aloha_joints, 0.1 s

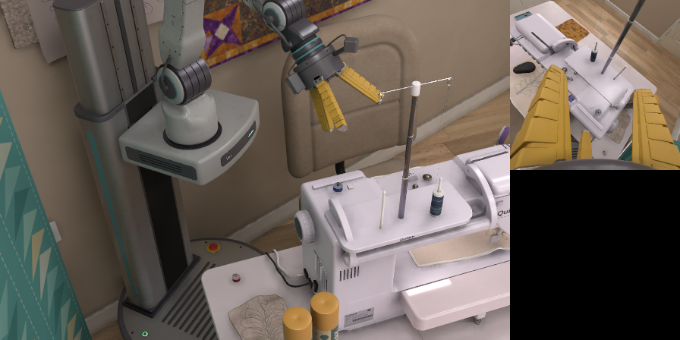R joints 14 7 106 25 150, 539 -120 442, 65 -17 -74, 15 -93 34, 100. Torso joints 504. Camera 890 -1065 1144, -41 66 -63, 88 48 -6
[0.247, 0.116, 1.852, 0.433, 2.615, 0.99, 0.504]

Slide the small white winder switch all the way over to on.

[0.248, 0.117, 1.851, 0.436, 2.614, 0.99, 0.504]
